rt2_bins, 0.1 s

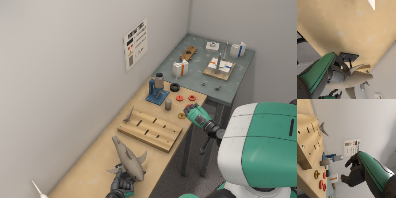R 506 -218 134, 74 -48 -47, 67 52 53, 16, tips 15 25 124, 15 68 126, 6 44 74, -10 40 66, -22 39 59. L 438 201 96, 81 -59 1, 12 18 98, 0, tips 16 -39 124, 16 -55 126, 7 -45 63, -10 -43 56, -22 -42 51. Base. Camera -103 437 1056, 59 -41 -69, -57 -82 -1

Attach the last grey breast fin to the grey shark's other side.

0 128 128 128 128 128 128 214 128 128 128 128 128 128 128 128 128 128 128 128 128 128 128 128 126 128 128 128 128 255 128 128 128 128 128 128 128 128 128 128 128 128 128 128 128 128 128 128
